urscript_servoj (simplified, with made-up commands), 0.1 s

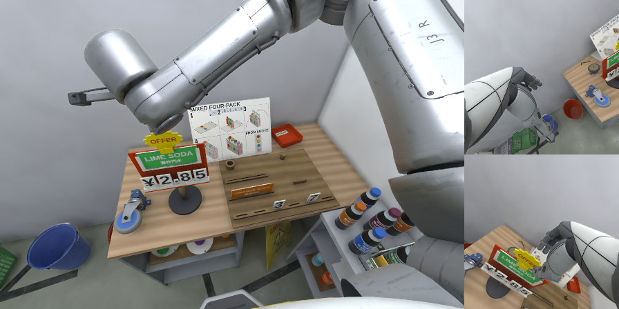R joints 113 32 -94 121 64 -78 116, 559 105 1292, 8 0 -100, 99 6 8, 39, tips 14 23 134, 24 79 135, 6 78 135, -11 79 131. L joints -4 83 51 126 92 -100 30, 418 530 1414, 0 0 -100, -100 0 0, 104, tips 9 10 133, 25 -112 135, 7 -113 135, -11 -113 131. Torso joints 911. Base. Head -12 48. Camera 132 -13 1608, 65 -14 -75, -21 -98 0
right: servoj([1.9787, 0.5556, -1.6477, 2.1139, 1.1122, -1.3564, 2.0307])
right: rq_move(159)
right: set_thumb([0.014, 0.023, 0.134])
right: set_index([0.024, 0.079, 0.135])
right: set_middle([0.006, 0.078, 0.135])
right: set_ring([-0.011, 0.079, 0.131])
left: servoj([-0.0746, 1.4482, 0.8822, 2.1984, 1.6017, -1.7479, 0.5253])
left: rq_move(0)
left: set_thumb([0.009, 0.010, 0.133])
left: set_index([0.025, -0.112, 0.135])
left: set_middle([0.007, -0.113, 0.135])
left: set_ring([-0.011, -0.113, 0.131])
set_torso([0.911])
set_base([0.000, 0.000, 0.0000])
set_head([-0.2095, 0.8393])

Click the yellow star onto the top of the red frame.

right: servoj([1.9912, 0.5585, -1.6333, 2.1311, 1.1340, -1.3693, 2.0370])
right: rq_move(157)
right: set_thumb([0.014, 0.023, 0.135])
right: set_index([0.025, 0.079, 0.136])
right: set_ring([-0.012, 0.079, 0.131])
left: servoj([-0.0744, 1.4492, 0.8791, 2.1972, 1.6005, -1.7456, 0.5251])
set_base([0.000, 0.000, 0.0001])
